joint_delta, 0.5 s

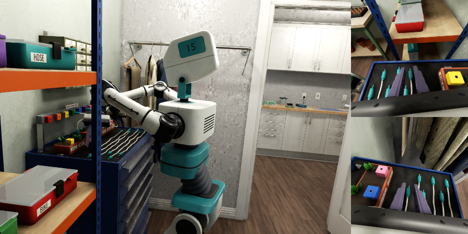R joints 113 6 -124 66 -93 97 -58, 605 -224 58, 23 -67 -71, -95 -32 0, 25. L joints 117 10 -125 76 -66 115 -14, 446 230 58, -29 64 -71, 91 41 0, 25. Torso joints 338. Base. Camera -364 1088 427, 39 -90 -18, -91 -41 6

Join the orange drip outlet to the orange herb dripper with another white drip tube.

R487500496503494491510500 L492502499524485480503500 B500500500
